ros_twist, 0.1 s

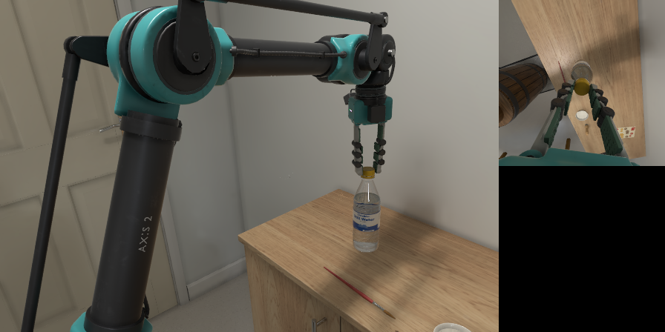R 877 60 270, 0 1 -100, 86 -50 0, 30. Camera 204 -465 623, 51 78 -37, 81 -58 -9

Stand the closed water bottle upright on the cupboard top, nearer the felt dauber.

twist: {linear: {x: 0.115, y: -0.164, z: -0.020}, angular: {x: 0.00, y: 0.00, z: 0.00}}
gripper: {position: 0.001}
